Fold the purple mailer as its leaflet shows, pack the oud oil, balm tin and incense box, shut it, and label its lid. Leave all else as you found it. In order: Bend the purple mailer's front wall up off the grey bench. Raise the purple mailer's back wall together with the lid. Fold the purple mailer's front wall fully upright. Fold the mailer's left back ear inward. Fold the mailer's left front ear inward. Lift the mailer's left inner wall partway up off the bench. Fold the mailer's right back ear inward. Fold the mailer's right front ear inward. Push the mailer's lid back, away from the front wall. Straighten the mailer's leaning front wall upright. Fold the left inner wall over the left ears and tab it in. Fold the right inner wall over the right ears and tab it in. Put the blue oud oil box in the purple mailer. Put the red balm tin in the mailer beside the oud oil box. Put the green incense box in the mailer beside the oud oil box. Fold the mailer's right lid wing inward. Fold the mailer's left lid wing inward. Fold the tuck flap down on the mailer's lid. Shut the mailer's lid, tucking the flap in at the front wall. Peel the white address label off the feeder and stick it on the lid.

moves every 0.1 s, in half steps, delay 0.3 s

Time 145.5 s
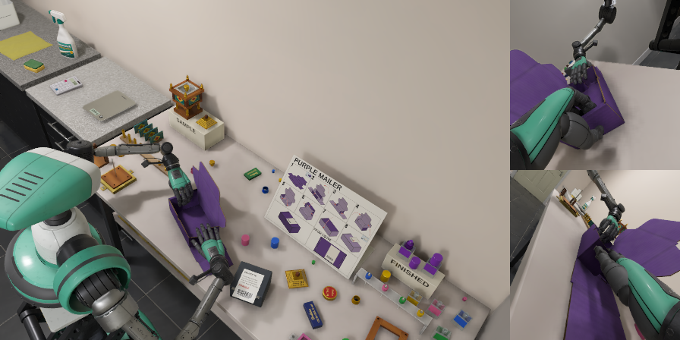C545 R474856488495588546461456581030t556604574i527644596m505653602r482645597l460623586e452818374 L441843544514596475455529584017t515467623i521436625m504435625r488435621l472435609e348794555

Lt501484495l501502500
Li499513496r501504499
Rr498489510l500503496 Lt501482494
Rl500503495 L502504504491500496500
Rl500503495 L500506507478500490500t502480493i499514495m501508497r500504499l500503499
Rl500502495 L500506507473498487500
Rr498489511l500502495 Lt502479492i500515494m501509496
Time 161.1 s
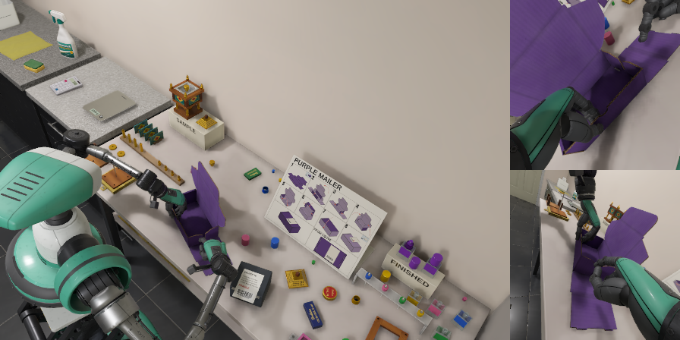C545 R473838472477594526483470594000t533578594i529610621m505540564r490538558l478537554e458802361 L441839522493600498403493476002t515463625i521446626m504446625r487448622l472445609e345785559

Lt504465481i498523489
Li498524489
hold
R495502485498506506500 L500502500499498502500t504467482i498525488
R489508462496518517500 L500500500500494500500
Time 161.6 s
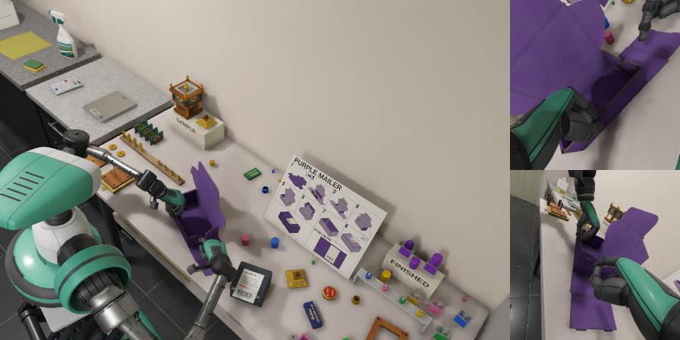C545 R473838472477594526483470594000t533578594i529610621m505540564r490538558l478537554e458802361 L440840522493600498403493476000t516460624i521446626m504449623r487453622l473450609e345785559

R485512442496526524500 L487498513500494500500
R482512436495526526500 L471498533t503467482r501504497
R482510443495524523500e490412450 L461500544
R484508456495520518500 L464500543i497523488m501506497r502506497
R487508465496516517500e489448473 L470500538
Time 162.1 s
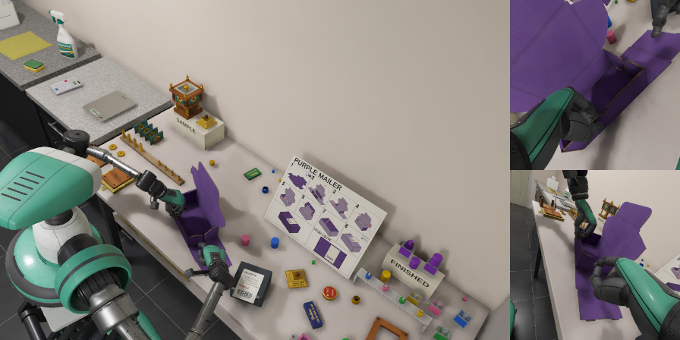C545 R471840465471592527496470595000t533578594i529610621m505540564r490538558l478537554e455796353 L440840523494600498404493473000t516460624i521446626m504449623r487452622l473451609e344785559

R489516469496512514500 L477500531500504500500
R494534480497508508500 L487500516500512500500
R498544492 L495500504500518500500
R500530500 L500504500500514500500
L500506500
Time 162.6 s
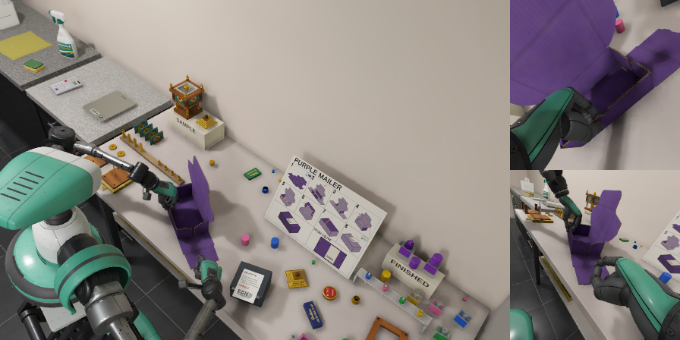C545 R467842454461587530517475595000t533578594i529610621m505540564r490538558l478537554e452781344 L431840533494600498404493474000t516460624i522447626m505449623r487451622l473451609e331781559

L500506500
hold
hold
hold
R493510496500502500500 L504488505494500506500
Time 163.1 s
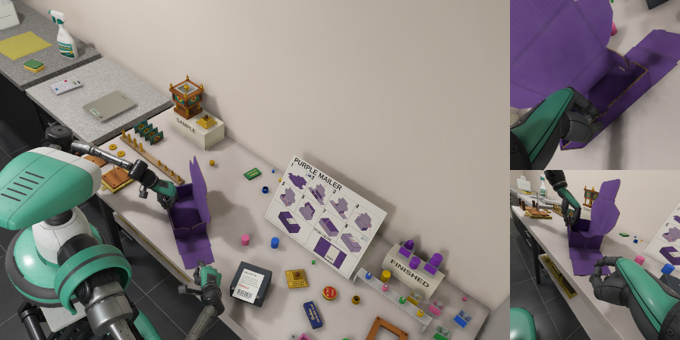C545 R467848453461587530518475595000t533578594i529610621m505540564r490538558l478537554e451784344 L431840534494600499402494483000t516460624i522447626m505449623r487452622l473451609e330781559

R484520492500506500500 L507472507489500509500
R476524489500508500500 L513460509485500512500
R476522489500508500500 L513462509485500512500
R476522489500506500500 L513470509489498509500e521486504
R478520490500506500500 L509478508491498506500
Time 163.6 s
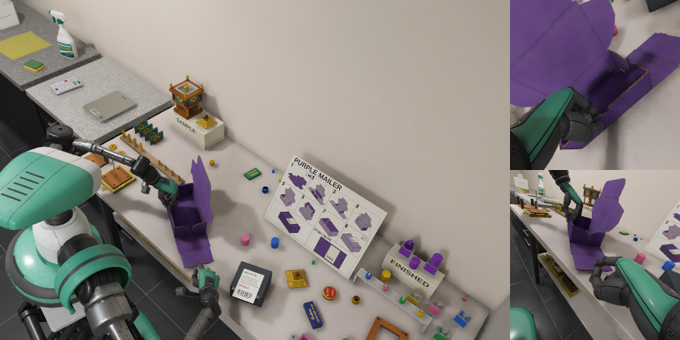C545 R465851452462587531521476595000t533578594i529610621m505540564r490538558l478537554e450784343 L432836534490599494402489483000t516460624i522447626m505449623r487452622l473451609e331780560

R487514494 L505490503t502467483i496524489r501506497
R494506498 L502496501
hold
hold
R498500521499498502500
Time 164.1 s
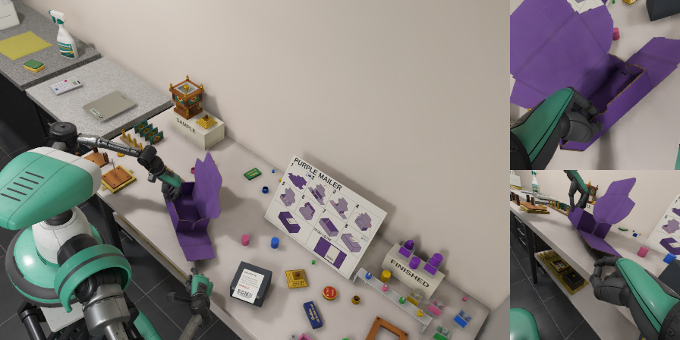C545 R460855450464587533525476594000t533578594i529610621m505540564r490538558l478537554e446785341 L434831536484598485403482484000t516460624i522447626m505449623r487453622l473451609e335778560

R497502541499494502500e530520527
R500502543498494499500e518536527 L499502502
R497500529e505532515 L497506501501500498500
R496498514e503512507 L492512497505502496500
Re501504503 L488520492510502492500i497525488
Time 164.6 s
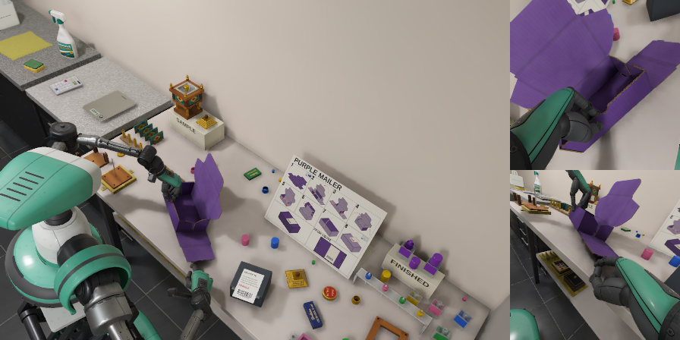C545 R459856455462587531523476594000t533578594i529610621m505540564r490538558l478537554e449786343 L434830536484598486403482484000t516460624i522447627m505449623r487453622l473451609e335778560

L488528490511500491500
R500498500 L486534488514500490500
R499496502 L488534490513500492500
R499494502 L493528493510500492500
L495520497
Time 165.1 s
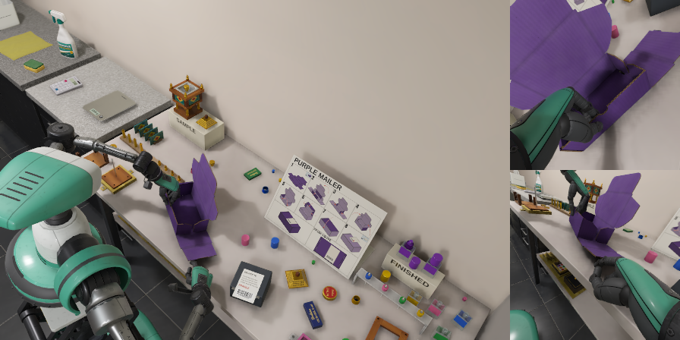C545 R459856458462587531522477595000t533578594i529610621m505540564r490538558l478537554e450790345 L432835535489599492402488483000t515460624i521447626m505449623r487453621l473451609e332778560

L498508499
R502498501i501500500
hold
hold
hold
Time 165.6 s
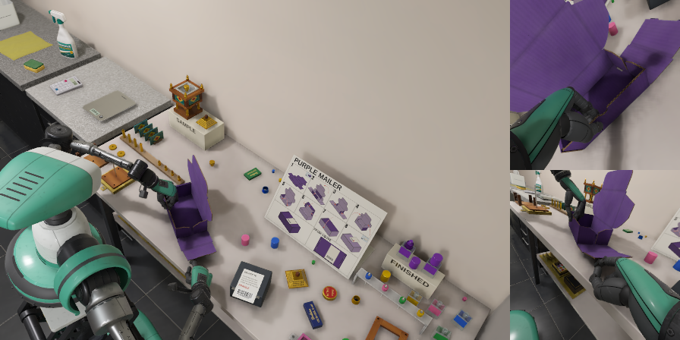C545 R459855458462587531522477595000t533578594i529610621m505540564r490538558l478537554e450789345 L431840534494600499402494483000t515460624i521447626m505449623r487453621l473451609e329780559

L498508499
L498510499
Ri500501500
hold
Ri499500499 L498512499
Ri500501499 Lt502467483i498525487m500504498r502504498
Ri500501499
R501498503
R507484512502498501500 L498512499
R512468522503498499500
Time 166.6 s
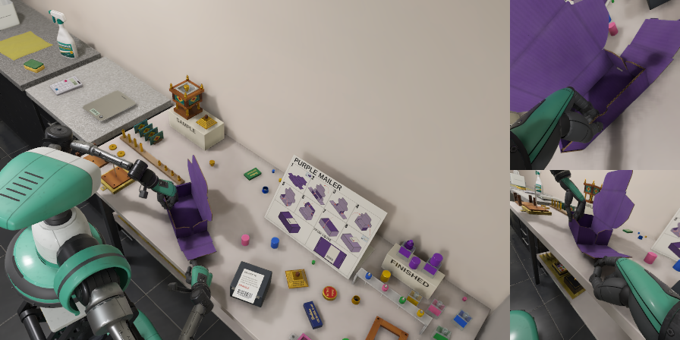C545 R459855458462587531522476595000t533578594i529609621m505540564r490538558l478537554e450789345 L431840534495600499402494483000t515460624i521447626m505450623r488453621l473451609e330780559

R507458533505496496500
R497454544507492493500
R497456548513486487500i500501500
R500460548519482482500
R500470543518484483500
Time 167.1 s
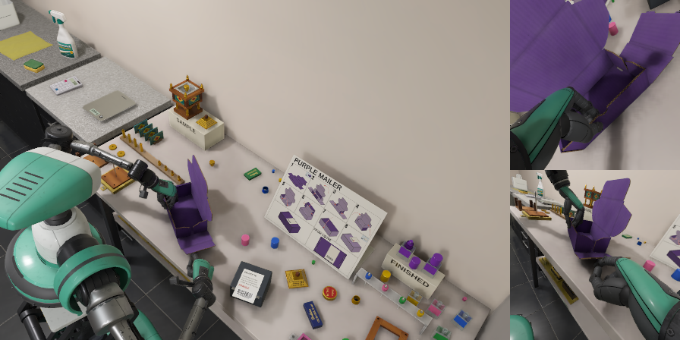C545 R460848463463587532520474594000t533578594i529609621m505540564r490538558l478537554e451791347 L431840534494600499402494482000t515460624i521447626m505450623r488453621l473451609e330780559

R500478540514488485500
R499484538513490487500
R500486536513488487500i501502499
R499488538513488487500
R499492542513488487500
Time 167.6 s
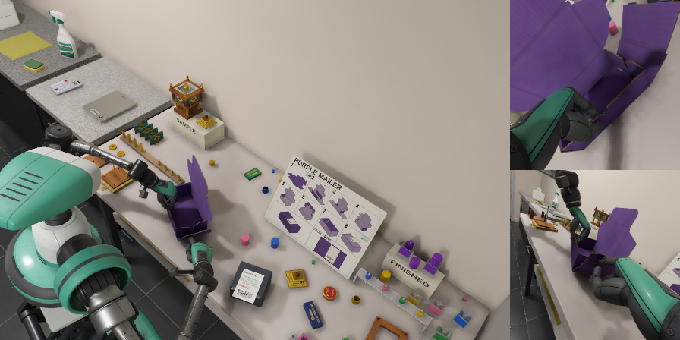C545 R460840474470587540503459591000t533578594i528609622m505540564r490538558l478537554e452801353 L431840534494600499402494482000t515460624i521447626m505450623r488453621l473451609e330780559

R497494544513488487500
R497494544513488487500i500502500
R499500542514488485500 L498514499
R500504540514488485500i499502500
R499506538513488487500i499502499
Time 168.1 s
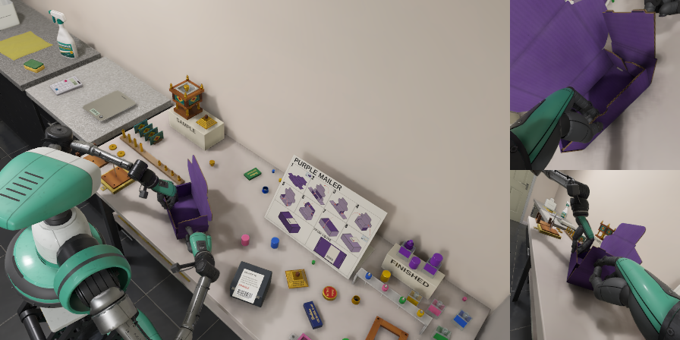C545 R459838485475585547488449585000t533578594i529610621m505540564r490538558l478537554e452810362 L431840534494600499402494482000t515460624i521447626m505450623r488453621l473451609e330780559

R501506534512488489500i499502499
R502504523509492494500i500502499
Ri500501500
hold
Ri500500499
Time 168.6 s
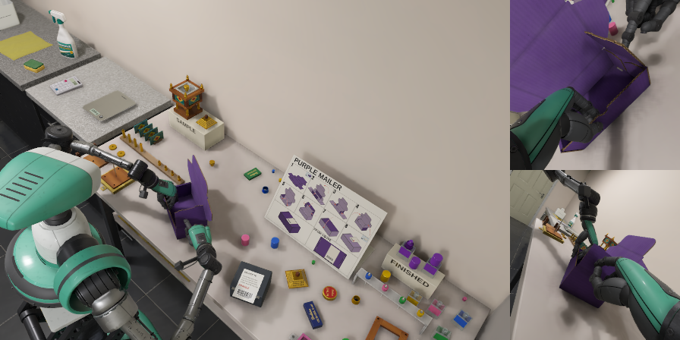C545 R459838494479581555472441576000t533578594i529611621m505540564r490538558l478537554e451818372 L431840534495600499402494482000t515460624i521447626m505450623r488453621l473451609e330780559

Ri500501500
Rt499494508i499500500m500499504r500499501
R502502501498500499500t496470526i496498502m500500523r500496514l501498504
R501502503t491442531i496496502m499526552r499509546l501498527
Rt486431522i496495503m499559554r497542560l498521550
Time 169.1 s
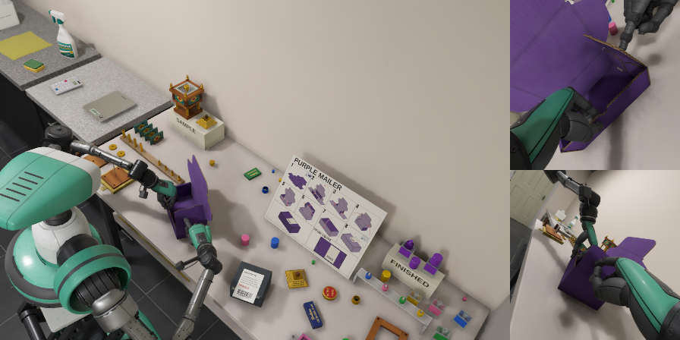C545 R459838495479580556472441575000t533578594i529611622m505540564r490538558l478537554e451819373 L431840534495600499402494482000t515460624i521447626m505450623r488454621l473451609e330780559

Rt486439505i496496502m499557534r498570545l491558545 Lm500503499r500503498
Rt490463496m500536508r498559516l491566519
Ri496498501m500518500l498541498
Ri496498500r500510498l501517494
Rl501507496
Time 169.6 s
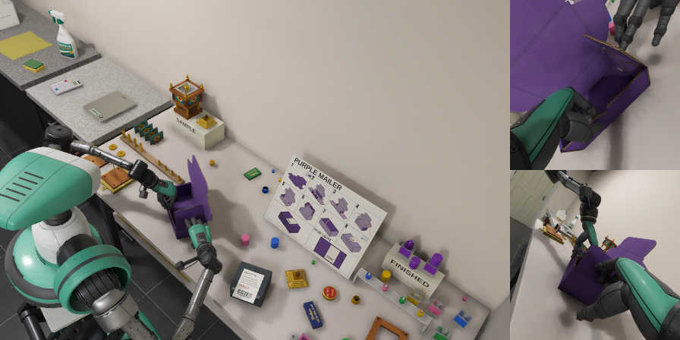C545 R459838495479581555472441575086t518499626i524607624m504593626r488588624l473574610e451819373 L431840534495600499402494482000t515460624i521447626m504450623r488453621l473451609e330780559

R499500504t500505502i499497501m500498500r500496500l500501500
R493496510500502500500t500507502i501501500m499501500 L498514499499502502500
R490492515502502501500t500514503i501498501m499499500r500494500l500498501
R489492517503500502500t501524502i501492502m500497500l500498501
R493496514504500501500t501524501i500491502m500497500r500498500l500498501
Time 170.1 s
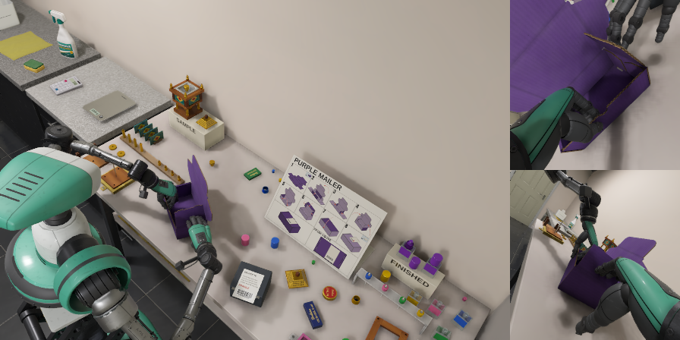C545 R459838495479581555472441576095t515491624i520601626m505601626r487603622l472601604e451819373 L431840534495600499402494482000t515460624i521447626m504450623r488453621l473451609e330780559

R496498514504500501500t501530497i500486502m500493500r500498500l500498501
R497500512503500502500t501519497i500489501m500494500r500496500l500497502
R497500512503500502500t499485498i501494497m500492499r500488500l500493503
R497502512503500502500t499477500i501501496r500491500l500493503
R497502512503500502500t499479500i501504496m500498500r500495500
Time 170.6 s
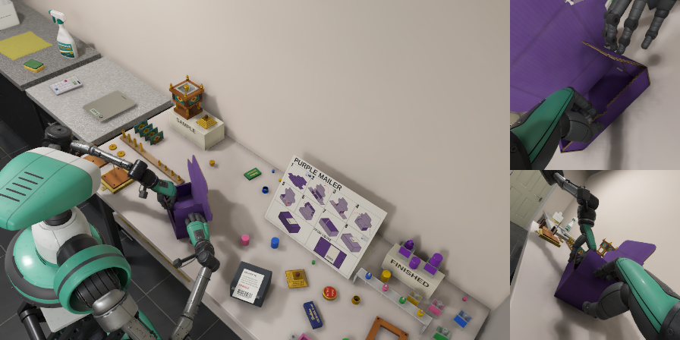C545 R457836498479578559473437573051t516526625i520589628m504594626r487598622l472598606e450820375 L431840534495600499402495483000t515460624i521447626m504450623r488453621l473451609e329780559

R497500512503500502500t500495500i501502498m500497500r500497500l500497501
R496498514i501502499
R496498514504500501500t500504500i500497501m500497500r500497500l500497500
R496498514t500504500i500496501m500499500r500496500l500496500 Li497526487r500502499
R495498516503498502500t500512499i500492501m500498500r500494500l500494500
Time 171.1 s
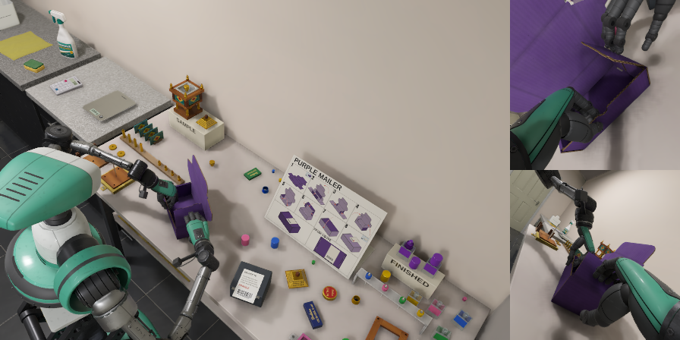C545 R456836500477575562475434571063t515507624i521585624m504585625r487587622l472589609e449822376 L431840534495600499402495483000t515460624i521447626m504450623r488453621l473451609e329780559

R493498524502494501500t501524497i500487500m500493500
R491500532500492500500t501523496i500487499m500492499r500496500l500497500
R490500534492496497500t500494501i500503501m500498501r500498500
R490502529484500495500i500510501r500499500e533484522
R494504520481500492500t499483502i501513501
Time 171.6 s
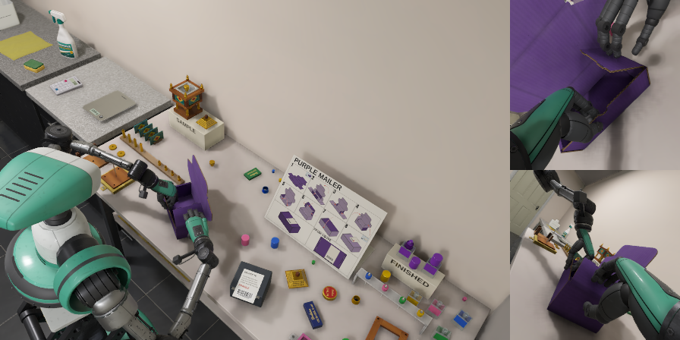C545 R454834505475573564473432568035t516526623i521573625m504579625r488581622l472582610e448824380 L431840534495600499402495483000t515460624i521447626m504450623r487453621l473451609e329780559

R497508512479500491500m500501500
R499508509479500491500t500498500i500501500 L498512499
R499508509478500490500t500501500i500497500
R496510509475500491500m500501500
R496512509473500490500t500502500i500497500m500499500r500499500l500499500
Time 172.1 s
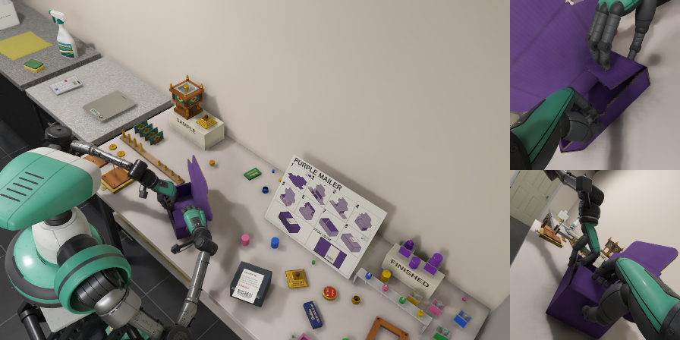C545 R453836509479583552469444577051t515513624i521582625m504578625r488579622l472581609e455821386 L431840534495600499402495483000t515460624i521447626m504450623r487453621l473451609e329781559

R500514507473500490500t500504500 L498514499
R501512506479500491500t501509499i500497500m500497500
R502508501489502495500r500495500l500495500
R502504501i500497500m500497500r500494500l500494500
Rt500504500r500494500l500495500
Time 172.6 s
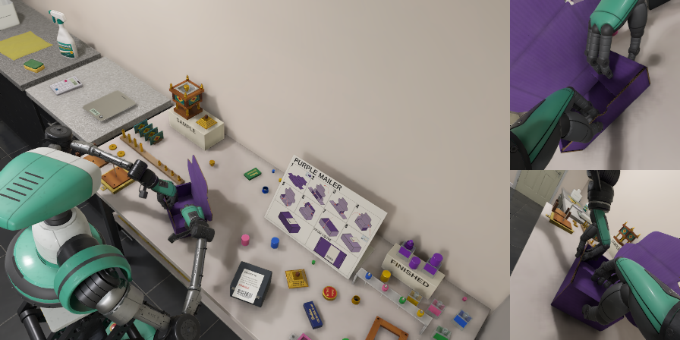C545 R452839510487593533465465587046t515517624i521578625m504578625r488579622l472580609e461817392 L431840534495600499402495483000t515460624i521447626m504450623r487453621l473451609e329781559

Rt500502500i500499500l500497500
R501502503497498501500t500503500m500497500
R501506503491498499500t500506499i500498499
R499512504484498495500i500497499m500496499r500499500
R499514504479500491500t500506499m500496499l500499500
